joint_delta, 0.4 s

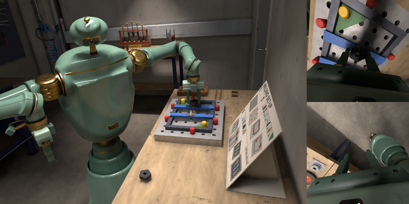R joints 88 84 -66 131 -126 122 96, 365 -359 172, 1 0 -100, -100 1 -1, 50. L joints 57 96 -53 129 119 -99 -156, 347 413 102, 0 -1 -100, 66 76 -1, 46. Torso joints 255. Base. Camera 1194 -438 674, -75 51 -42, 60 79 -10

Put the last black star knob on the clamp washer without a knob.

L503497506498509489495512 B500500500
